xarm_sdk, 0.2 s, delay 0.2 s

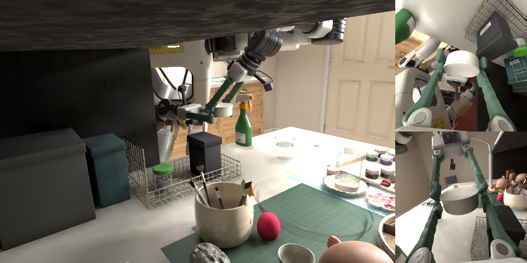R 391 284 183, 47 88 0, 88 -47 0, 104. L 391 281 223, -27 -58 -76, 91 -43 0, 89. Camera 1275 394 377, -94 -21 -27, -20 98 -5
right.set_servo_cartesian([390.7, 283.5, 182.6, -10.1, -89.8, -107.7])
right.set_gripper_position(713)
left.set_servo_cartesian([391.1, 281.5, 222.8, 179.9, 40.1, 64.8])
left.set_gripper_position(608)

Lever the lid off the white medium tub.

right.set_servo_cartesian([390.8, 284.7, 182.4, -5.1, -89.9, -112.7])
right.set_gripper_position(466)
left.set_servo_cartesian([391.1, 281.5, 223.0, 179.9, 40.1, 64.8])
left.set_gripper_position(527)
